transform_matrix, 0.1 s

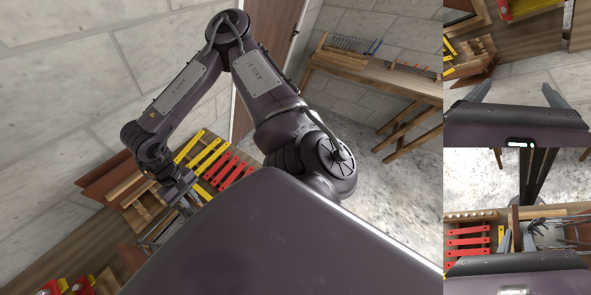R 265 -109 250, -50 0 -87, 0 100 0, 22. L 543 286 434, 24 -9 -97, 34 94 0, 110. Base. Camera 103 -56 756, 38 -46 -80, -77 -64 0
right matrix: -0.868 -0.004 -0.497 0.265 -0.005 1.000 0.001 -0.109 0.497 0.003 -0.868 0.250; gripper: 0.022
left matrix: -0.909 0.342 0.240 0.543 0.330 0.940 -0.088 0.286 -0.255 0.000 -0.967 0.434; gripper: 0.110
base: 0.000 0.000 0.000

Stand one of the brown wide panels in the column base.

right matrix: -0.868 -0.004 -0.497 0.265 -0.005 1.000 0.002 -0.109 0.497 0.004 -0.868 0.252; gripper: 0.027
left matrix: -0.904 0.358 0.235 0.543 0.347 0.934 -0.089 0.282 -0.251 0.001 -0.968 0.433; gripper: 0.070
